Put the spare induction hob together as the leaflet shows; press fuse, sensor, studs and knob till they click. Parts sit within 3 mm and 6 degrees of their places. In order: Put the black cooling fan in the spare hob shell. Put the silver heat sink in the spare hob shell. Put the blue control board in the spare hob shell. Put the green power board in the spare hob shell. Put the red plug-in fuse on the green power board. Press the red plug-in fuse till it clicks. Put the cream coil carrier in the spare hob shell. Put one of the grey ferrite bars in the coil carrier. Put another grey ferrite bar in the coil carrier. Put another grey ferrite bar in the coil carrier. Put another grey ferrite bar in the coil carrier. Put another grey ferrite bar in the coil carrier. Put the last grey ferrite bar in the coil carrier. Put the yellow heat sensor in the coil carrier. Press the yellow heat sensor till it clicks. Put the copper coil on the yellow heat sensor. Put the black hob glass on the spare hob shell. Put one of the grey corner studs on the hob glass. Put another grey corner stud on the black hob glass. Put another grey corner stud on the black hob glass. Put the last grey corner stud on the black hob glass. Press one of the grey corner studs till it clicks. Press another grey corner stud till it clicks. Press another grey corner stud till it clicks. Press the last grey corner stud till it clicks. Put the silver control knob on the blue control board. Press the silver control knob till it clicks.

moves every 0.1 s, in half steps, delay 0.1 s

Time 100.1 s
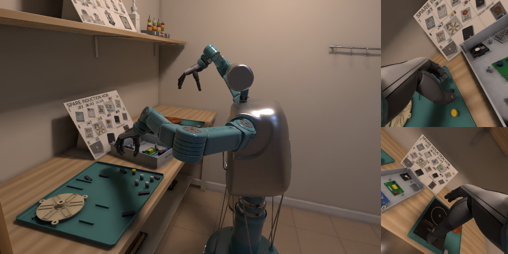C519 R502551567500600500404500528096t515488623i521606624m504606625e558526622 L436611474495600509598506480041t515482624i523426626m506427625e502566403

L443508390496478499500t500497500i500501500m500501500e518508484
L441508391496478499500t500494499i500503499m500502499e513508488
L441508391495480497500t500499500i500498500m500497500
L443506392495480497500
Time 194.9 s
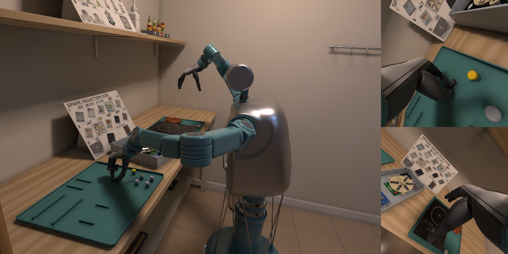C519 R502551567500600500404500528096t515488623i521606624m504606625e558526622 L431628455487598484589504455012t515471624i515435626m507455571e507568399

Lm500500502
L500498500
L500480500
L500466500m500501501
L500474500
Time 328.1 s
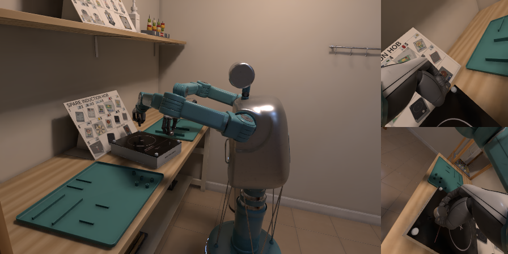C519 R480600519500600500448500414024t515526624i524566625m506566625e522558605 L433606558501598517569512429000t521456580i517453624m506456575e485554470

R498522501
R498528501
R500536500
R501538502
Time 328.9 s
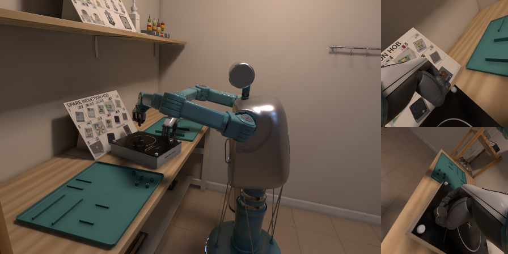C519 R480611519500600500448500414024t515526624i524566625m506566625e521564606 L433606558501598517569512429000t521456580i517453624m506456575e485554469

R500512500
R500508500
hold
hold
hold
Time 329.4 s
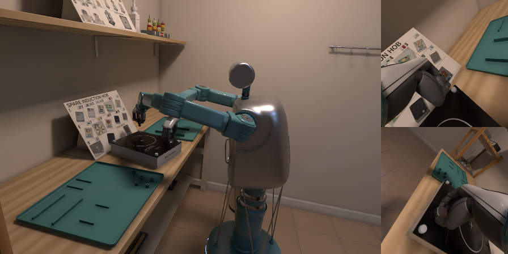C519 R480612519500600500448500414024t515526624i524566625m506566625e521564606 L433606558501598517569512429000t521456580i517453624m506456575e485554469

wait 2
Rt501516496i499491498m500492497
Rt499500500i500499500m500499500
R501502502t500499500i500501500m500501500
Rt500499500i500502500m500502500
Rt500499500i500502500m500502500
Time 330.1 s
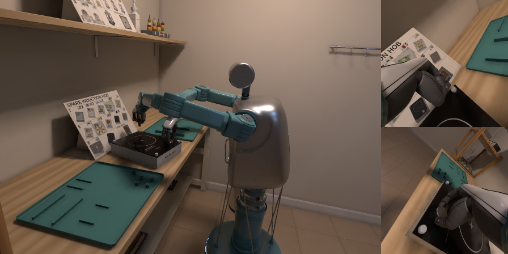C519 R480612519500600500448500414028t515524625i524566626m506566625e521564606 L433606558501598517569512429000t521456580i517453624m506456575e485554470

Rt500498500i500503500m500503500
Rt500492500i499509500m500509500
Ri499509500m500509500
hold
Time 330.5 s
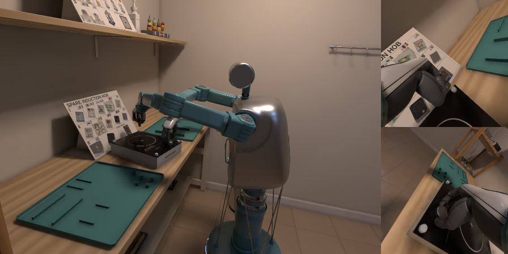C519 R480613519500600500448500414034t515522624i524571626m506571625e521564606 L433606558501598517569512429000t521456580i517453624m506456575e485554470

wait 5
Rt500501500
hold
hold
hold
R501476502 L508500493500502500500
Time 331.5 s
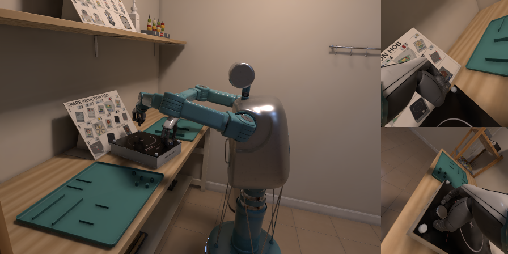C519 R480613519500600500448500414046t515517624i524578626m506578626e521564606 L433606558501598517569512429000t521456580i517453624m506456575e485554469

R502450512500504500500 L517498486500506500500
R509434541500516500500 L528496475500508500500
R516434572499526498500e532450561 L536496468500512500500
R519452597500534500500e544454581 L545496463500514500500
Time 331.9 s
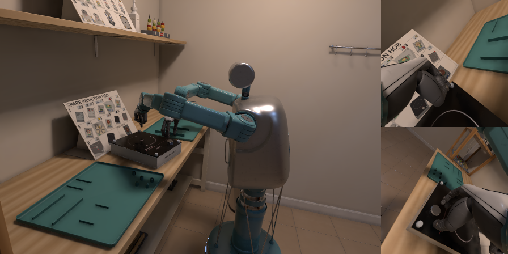C519 R481602525500600500442500419046t515517624i524578626m506578625e523559609 L437606554501598517566512426000t521456580i517453624m506456575e486553465

R524476610500540500500e553466588 L552498457500516500500
R525488614499542498500e558474587 L552498452499518498500
R523492614499542498500 L552496452499518498500
R523492616502544499500 L555496454499518498500e522502443
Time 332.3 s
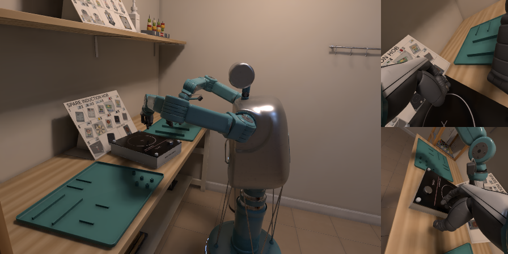C519 R486596548500600499421499439046t515517624i524578626m506578625e534551628 L448605545503598517556513418000t521456580i517453624m506456575e488553452

R525490616502544499500 L555496454500518500500e525500444
R525492616502542499500 L555496454500518500500
R523494616501542497500 L552498452497518499500
R521492615501542497500 L553496454499518498500
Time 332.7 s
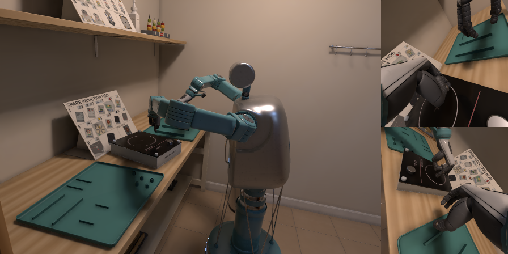C519 R492595574500600500405499468046t515517624i524578626m506578625e550550644 L460604534505598517545513412000t521456580i517453624m506456575e493554439

R523490614502542499500 L555496454499518498500
R525490616502542499500e577506539 L551498455499518498500
R523492616502542499500 L546498459499516498500
R523492614500542500500 L540500467499514498500e525510467
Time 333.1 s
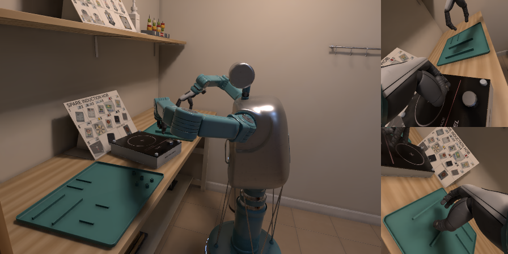C519 R497593599500600500400500499046t515517624i524578626m506578625e566552654 L471604525507598516533513406000t521456580i517453624m506456575e499558428

R525492614502542499500 L532500473500510500500e521506475
R525490614502542499500 L523500480498508501500e516502483
R521492609501540497500 L515500487497506499500e509502489
R517494589499534498500 L508502491499504498500
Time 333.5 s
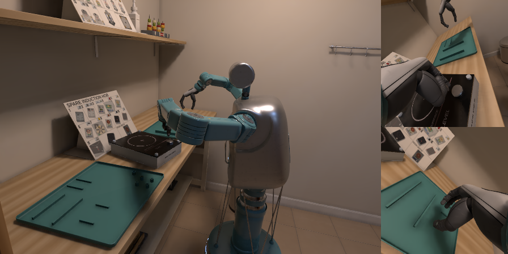C519 R503591626500600500406500533046t515517624i524578626m506578625e584557661 L478603519508599515526512404000t521456580i517453624m506456575e504560421

R511496563502524499500 L505502494
R508496539503514501500 L505502496
R505498522502508499500 L503502497
R501500510 L501502497500502500500
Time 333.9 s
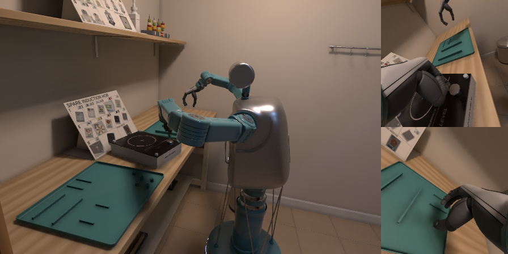C519 R505590636500600500411500545046t515517624i524578626m506578626e588559662 L479604518509599515525512404000t521456580i517453624m506456575e505561421

R499500504500502500500
L500500500
hold
hold
hold
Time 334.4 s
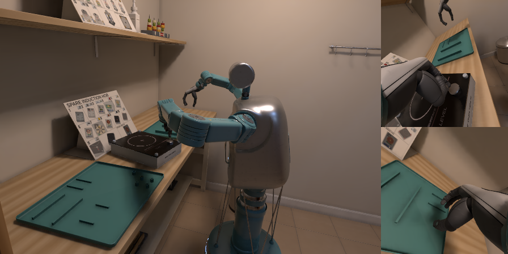C519 R505590637500600500411500546046t515517624i524578626m506578625e588559662 L479604518509599515524512404000t521456580i517453624m506456575e505561420

L502510499
L504520499
L504520499
L503516501
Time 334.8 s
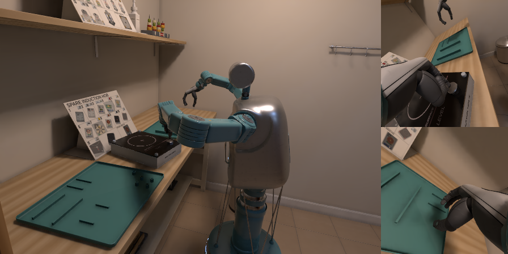C519 R505590637500600500411500546046t515517624i524578626m506578625e588559662 L480607518509599515524512404000t521456580i517453624m506456575e505562420

L501518502
L500522500
L500524500
L501530497i500499500
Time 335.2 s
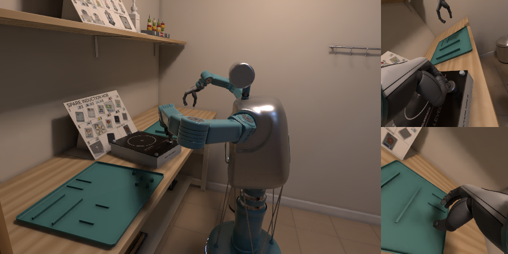C519 R505590637500600500411500546046t515517624i524578626m506578625e588559662 L480609518508598516524513404000t521456580i517454624m506456575e505563420

L501534496i500497501
L501538496i500497501
Li499494502
L503534495
L503524495i498493502
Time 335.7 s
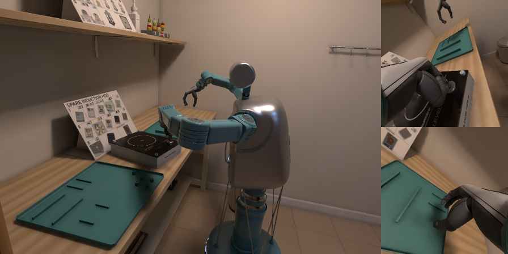C519 R505590637500600500411500546046t515517624i524578626m506578625e588559662 L480610518508598517525515404000t521457580i518456623m506456575e505564420

L503512495i498492503
L501496496i499495502
L501482497i499494502
L500470500
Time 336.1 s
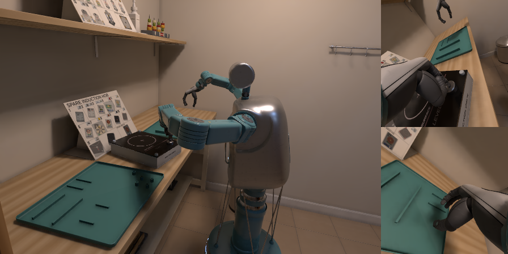C519 R505590637500600500411500546046t515517624i524578626m506578625e588560662 L480609518509598515524512404000t521456580i517450625m506456575e505563420

L501468502i500501500e503482503
L500480500i500503499
L500492500
hold
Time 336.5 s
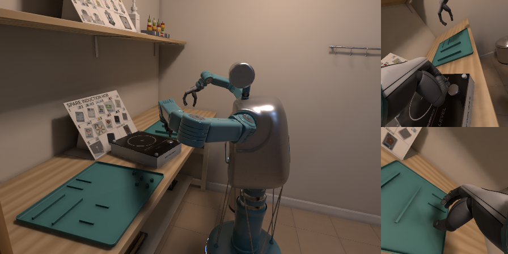C519 R505590637500600500411500546046t515517624i524578626m506578625e589559662 L480604518509599515524512404000t521456580i517450625m506456575e505561420

Li500501500
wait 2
L493488490496488501500
L485472478495476504500
L476454463491462505500
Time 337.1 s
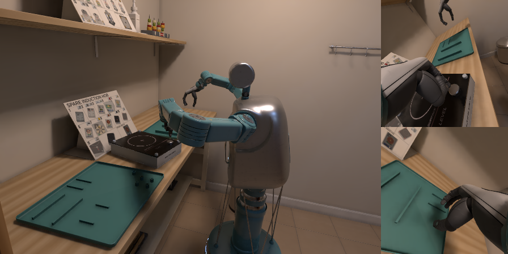C519 R505590637500600500411500546046t515517624i524578626m506578625e589559662 L479603517508599514527511404000t521456580i517453624m506456575e506560420

L469442455487452504500
L466436452484448503500
L467438454486450502500
L474452464488462502500
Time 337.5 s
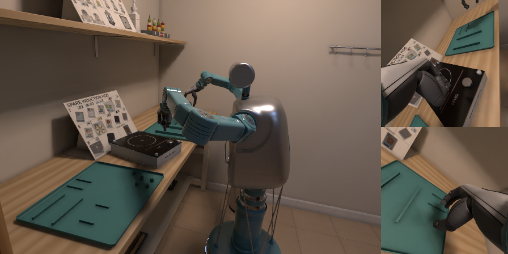C519 R505590637500600500411500546046t515517624i524578626m506578626e589559662 L473591508502600507557505418000t521456580i517453624m506456575e510556417

L484468476492474500500e506474506
L491482486494484500500
L493490492496492501500
L497496497498496501500
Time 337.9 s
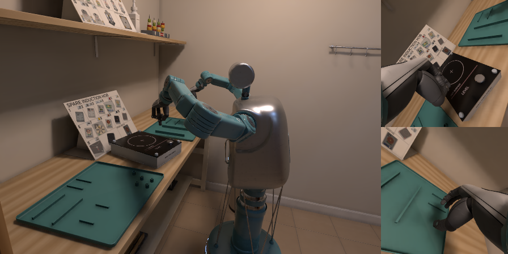C519 R505590637500600500411500546046t515517624i524578626m506578625e588560662 L469583501500600500574500432000t521456580i517453624m506456575e512551418

L499498498
hold
hold
hold
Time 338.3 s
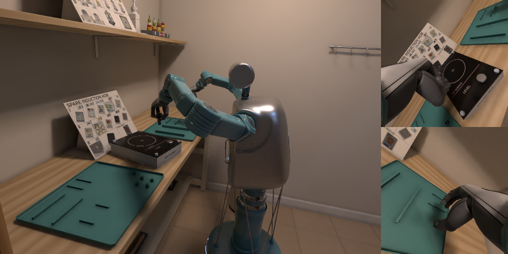C519 R505590637500600500411500546046t515517624i524578626m506578625e588560662 L468582501500600500574500433000t521456580i517453624m506456575e512551418

Lt499499502i499496501
Lt499500515i498482504m500499511
Lt497516537i498463504m498486534
Lt495545542i501451501m498463547
Lt495555527i503457497m498442538
Lt497541509i504471495m498456519
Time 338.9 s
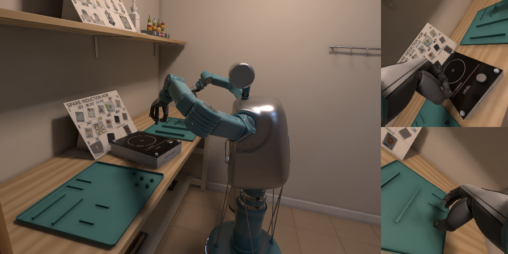C519 R505590637500600500411500546046t515517624i524578626m506578625e588560662 L468582501500600500574500433039t517480622i516415629m504436616e512551418

Lt499520499i504486497m500473503
Lt500508499m501487500
hold
hold
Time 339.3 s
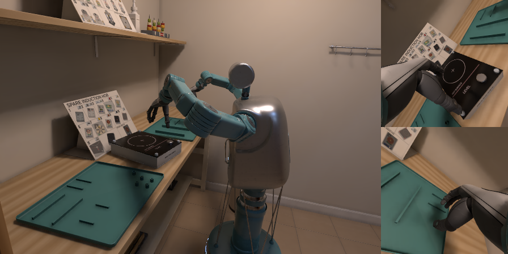C519 R505590637500600500411500546046t515517624i524578626m506578625e588560662 L468582501500600500574500433096t515510624i520396625m504399625e512551418

hold
hold
hold
hold
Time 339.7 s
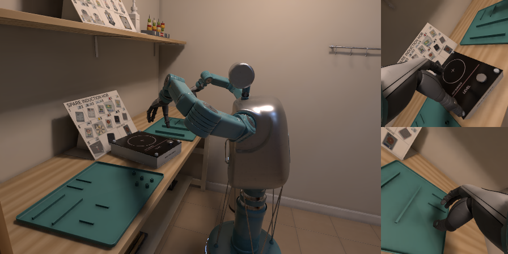C519 R505590637500600500411500546046t515517624i524578626m506578626e588560662 L468582501500600500574500433096t516512623i521394624m504394626e512551418

hold
hold
hold
hold
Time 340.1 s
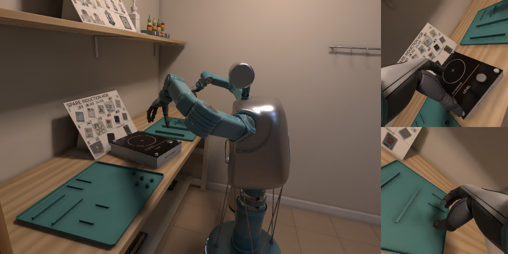C519 R505590637500600500411500546046t515517624i524578626m506578625e588560662 L468582501500600500574500433096t515512623i521394624m504394626e512551418

hold
hold
hold
hold
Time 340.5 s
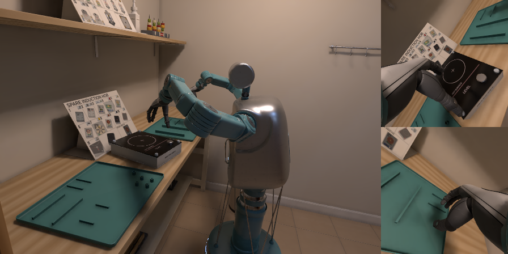C519 R505590637500600500411500546046t515517624i524578626m506578626e588560662 L468582501500600500574500433096t515512623i521394624m504394626e512551418

done
